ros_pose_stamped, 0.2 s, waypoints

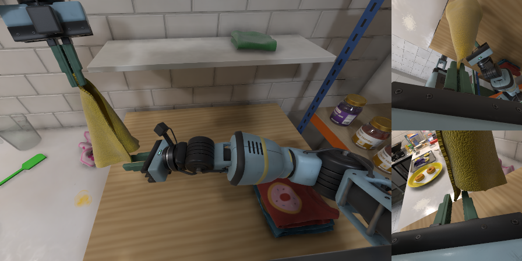R 448 145 989, 22 92 -34, 96 -27 -11, 21. L 486 194 1226, -30 -10 -95, 33 -95 0, 3. Base. Head -6 45. Camera 152 -8 1393, 71 -7 -70, -10 -99 0
right_pose: {position: {x: 0.4484, y: 0.1455, z: 0.9894}, orientation: {x: -0.670, y: -0.469, z: -0.431, w: 0.382}}
right_gripper: {position: 0.0209}
left_pose: {position: {x: 0.4865, y: 0.1945, z: 1.2260}, orientation: {x: 0.973, y: 0.164, z: -0.158, w: 0.024}}
left_gripper: {position: 0.0027}
base: {forward: 0.0000, left: 0.0000, turn_left: 0.000}
head: {pan: -0.101, tilt: 0.779}

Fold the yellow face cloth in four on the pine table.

left_pose: {position: {x: 0.4864, y: 0.1945, z: 1.2261}, orientation: {x: 0.974, y: 0.163, z: -0.158, w: 0.024}}
left_gripper: {position: 0.0000}
base: {forward: 0.0001, left: 0.0000, turn_left: 0.000}
